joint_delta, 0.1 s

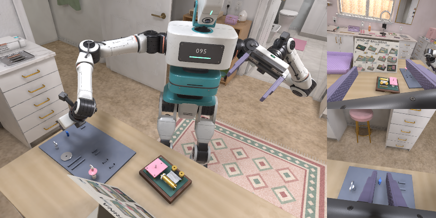R joints 93 58 -110 77 -113 107 138, 419 -583 890, -35 -60 -72, -86 51 0, 25. L joints 49 57 -12 140 -105 68 44, 450 132 1192, 72 -63 -30, -56 -77 29, 128. Torso joints 333. Base. Camera 1086 -131 1562, -78 -2 -62, -7 100 6

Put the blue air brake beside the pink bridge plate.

R478503497494495476505500 B500500500
